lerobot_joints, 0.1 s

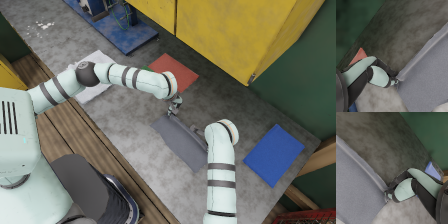R joints 90 73 -60 93 118 -104 73, 579 -279 24, -37 -1 -93, 93 0 -37, 0, tips 15 30 103, 18 41 105, 4 35 104. L joints 107 20 -64 65 111 -114 103, 580 -67 24, -37 0 -93, -93 0 37, 0, tips 11 -33 104, 18 -41 105, 4 -40 105. Torso joints 142. Camera 302 -350 738, 33 36 -87, 73 -69 -1
{"right_j1.pos": 90.0, "right_j2.pos": 72.6, "right_j3.pos": -60.0, "right_j4.pos": 92.7, "right_j5.pos": 117.7, "right_j6.pos": -104.2, "right_j7.pos": 73.3, "right_grip.pos": 0, "right_thumb_x.pos": 14.7, "right_thumb_y.pos": 30.3, "right_thumb_z.pos": 103.1, "right_index_x.pos": 18.0, "right_index_y.pos": 40.7, "right_index_z.pos": 104.8, "right_middle_x.pos": 3.7, "right_middle_y.pos": 34.6, "right_middle_z.pos": 103.6, "left_j1.pos": 107.2, "left_j2.pos": 20.3, "left_j3.pos": -63.7, "left_j4.pos": 64.5, "left_j5.pos": 111.3, "left_j6.pos": -114.4, "left_j7.pos": 102.7, "left_grip.pos": 0, "left_thumb_x.pos": 11.4, "left_thumb_y.pos": -33.2, "left_thumb_z.pos": 104.4, "left_index_x.pos": 18.2, "left_index_y.pos": -40.8, "left_index_z.pos": 105.1, "left_middle_x.pos": 3.5, "left_middle_y.pos": -40.1, "left_middle_z.pos": 104.8, "t1.pos": 142.5}

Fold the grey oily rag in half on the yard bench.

{"right_j1.pos": 89.9, "right_j2.pos": 72.5, "right_j3.pos": -60.0, "right_j4.pos": 92.4, "right_j5.pos": 117.5, "right_j6.pos": -104.2, "right_j7.pos": 73.2, "right_grip.pos": 0, "right_thumb_x.pos": 16.6, "right_thumb_y.pos": 56.8, "right_thumb_z.pos": 90.0, "right_index_x.pos": 15.5, "right_index_y.pos": 22.9, "right_index_z.pos": 94.7, "right_middle_x.pos": 4.8, "right_middle_y.pos": 28.8, "right_middle_z.pos": 99.1, "left_j1.pos": 107.2, "left_j2.pos": 20.2, "left_j3.pos": -63.6, "left_j4.pos": 64.3, "left_j5.pos": 111.1, "left_j6.pos": -114.3, "left_j7.pos": 102.5, "left_grip.pos": 0, "left_thumb_x.pos": 16.7, "left_thumb_y.pos": -64.1, "left_thumb_z.pos": 87.6, "left_index_x.pos": 14.9, "left_index_y.pos": -20.1, "left_index_z.pos": 93.7, "left_middle_x.pos": 4.5, "left_middle_y.pos": -31.0, "left_middle_z.pos": 99.2, "t1.pos": 142.4}
